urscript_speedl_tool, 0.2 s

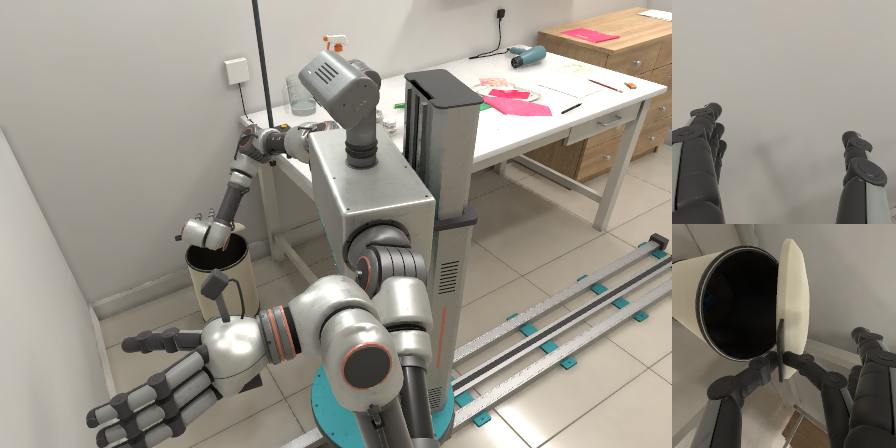R -503 1039 1397, -8 62 78, -21 -77 60, 0, tips 0 -13 145, 23 78 145, 0 5 145, -23 84 143. L -237 418 310, -95 7 -30, -27 27 93, 126, tips 0 76 145, 23 -74 147, 0 -74 147, -23 -74 147. Base. Camera 1535, -3 59 81, 100 5 0

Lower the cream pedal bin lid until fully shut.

speedl(in_tool([0.016, -0.229, 0.045, -0.39, 0.07, -0.06]), a=5) # right
rq_move(255) # right
set_thumb([0.000, 0.000, 0.000]) # right
set_index([0.000, 0.000, 0.000]) # right
set_middle([0.000, 0.000, 0.000]) # right
set_ring([0.000, 0.000, 0.000]) # right
speedl(in_tool([0.000, 0.000, 0.000, 0.00, 0.00, 0.00]), a=5) # left
rq_move(0) # left
set_thumb([0.000, 0.000, 0.000]) # left
set_index([0.000, 0.000, 0.000]) # left
set_middle([0.000, 0.000, 0.000]) # left
set_ring([0.000, 0.000, 0.000]) # left
set_base([0.000, 0.000, 0.00])
